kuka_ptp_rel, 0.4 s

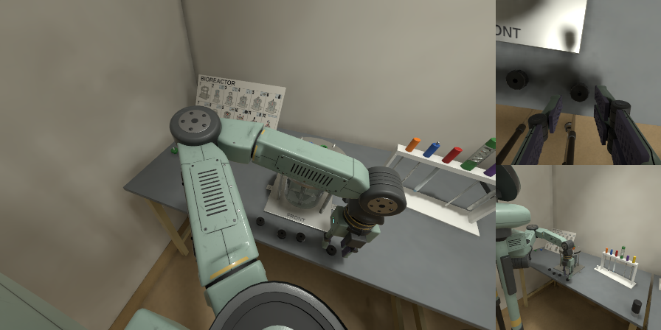R joints -49 104 87 139 78 81 -99, 516 -119 834, 0 0 -100, 15 -99 0, 40. Torso joints 619. Base. Head 22 45. Camera 232 30 1352, 66 26 -70, 37 -93 0

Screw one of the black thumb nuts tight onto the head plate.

PTP_REL {A1 1.14, A2 -1.54, A3 5.06, A4 0.00, A5 4.80, A6 -2.09, A7 -0.81}
